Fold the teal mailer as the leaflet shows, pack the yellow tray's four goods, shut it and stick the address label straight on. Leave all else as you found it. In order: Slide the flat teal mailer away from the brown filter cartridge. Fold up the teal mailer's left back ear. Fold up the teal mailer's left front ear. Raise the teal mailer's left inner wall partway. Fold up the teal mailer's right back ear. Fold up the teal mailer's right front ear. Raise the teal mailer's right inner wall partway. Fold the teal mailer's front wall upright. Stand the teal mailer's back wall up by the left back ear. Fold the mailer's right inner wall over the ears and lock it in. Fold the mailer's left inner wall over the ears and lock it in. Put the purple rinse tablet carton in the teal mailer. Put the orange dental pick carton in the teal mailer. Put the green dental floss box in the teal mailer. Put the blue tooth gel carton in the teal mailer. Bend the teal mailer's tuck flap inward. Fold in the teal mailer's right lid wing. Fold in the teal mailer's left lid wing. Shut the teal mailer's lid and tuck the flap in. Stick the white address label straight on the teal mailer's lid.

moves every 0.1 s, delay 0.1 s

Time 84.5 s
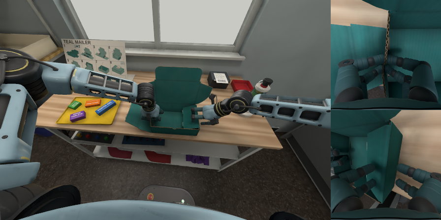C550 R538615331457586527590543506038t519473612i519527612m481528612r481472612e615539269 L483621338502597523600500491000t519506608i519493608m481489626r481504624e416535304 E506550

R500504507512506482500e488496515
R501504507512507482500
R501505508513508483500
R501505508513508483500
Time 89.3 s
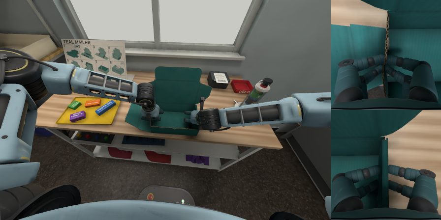C550 R540621339504579561600500493007t519486606i519509607m481509607r481480609e601540284 L482621338502597523600500491000t519506608i519493608m481489626r481504624e415535304 E506550

R499500499
Rt500508496i500487490m500487490r500511494
R499499499t500508495i500487489m500487489
R500498499
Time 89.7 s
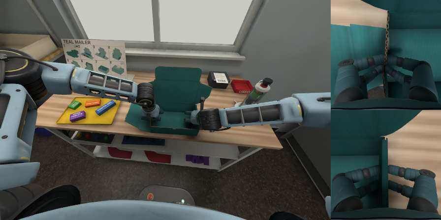C551 R540621339504579561600500493006t519486606i519508607m481508607r481481609e601540284 L482621338502597523600500491000t519506608i519493608m481489626r481504624e415535303 E506550

R499498500500500500500
hold
hold
hold
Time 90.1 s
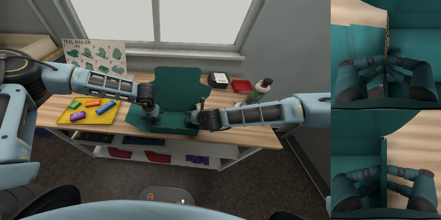C551 R541620339504579562600500493004t519486606i519506606m481506606r481484608e601540283 L482621338502597523600500491000t519506608i519493608m481489626r481504624e416535303 E506550

Ri500490491m500490491r500506496
R499500500499500499500t500506497i500491493m500492493r500503498
R499504500499500496500t500504498i500493495m500494495r500500499
R499507501499501493500t500503499i500495497m500496497r500498501
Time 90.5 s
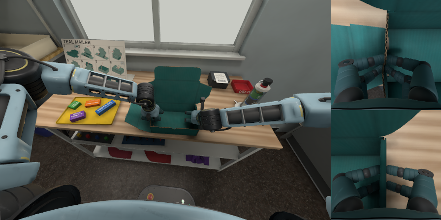C550 R541621339504579561600499494004t519486606i519506606m481506606r481484609e601540284 L482621338502597523600500491000t519506608i519493608m481489626r481504624e415535303 E506550

R498510502499501493500t500502499i500496497m500497498r500497501
R499513502499501495500t500502500i500497498m500499499r500496502
R499516503499500497500t500501500i500497498e490505508
R499518504499500497500i500498500r500500499e488505509
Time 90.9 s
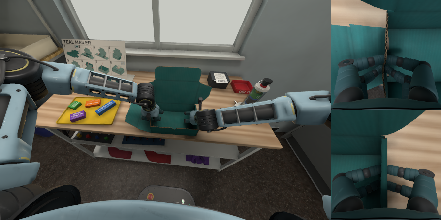C550 R541622340510578562600493493004t519486606i519507604m481506605r481481610e598541287 L482621338502597523600500491000t519506608i519493608m481489626r481504624e416535304 E506550

R499517504499500495500m500500501r500500499e486505510
R498515503499501492500i500499502
R498515503500501490500
R498514504501502490500t500500501r500499500
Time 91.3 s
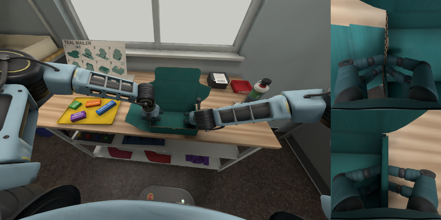C550 R541623341512579560599489495005t519486606i519508604m481506605r481481609e595540289 L482621339502597523600500491000t519506608i519493608m481489626r481504624e416535305 E506550

R498514504502502491500
L499503500
R498514504503503495500
Rm500501500
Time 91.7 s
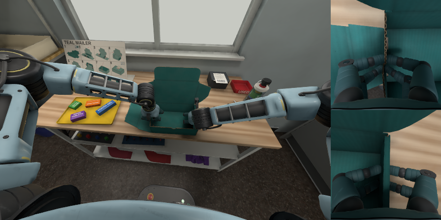C550 R541623341515580558599484497006t519486607i519508605m481506605r481480609e594539290 L482621339502597523600500491000t519506608i519493608m481489626r481504624e416535305 E506550

hold
hold
R498514504504503494500i500499501r500499500
R498514504504503493500t500500501i500499502m500501501r500498501
R498515505503503492500t500499501
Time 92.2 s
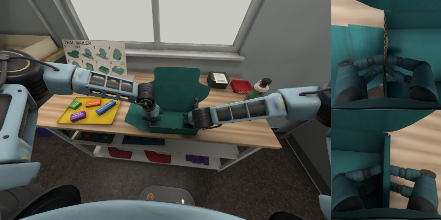C550 R540623341515580558599484497007t519486607i519509605m481507606r481479609e593539290 L482621339502597523600500491000t519506608i519493608m481489626r481504624e415535305 E506550

R499515505504504492500
R500515504504504491500t500502501i500497501m500499501r500500499
R500515504504504491500
hold
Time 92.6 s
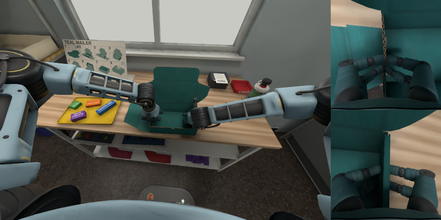C550 R540624341517580557598480498007t519485608i519508607m481507607r481478610e592539291 L483621339502597523600500491000t519506608i519493608m481489626r481504624e416535305 E506550

R501515504505504493500t500502500
hold
hold
hold
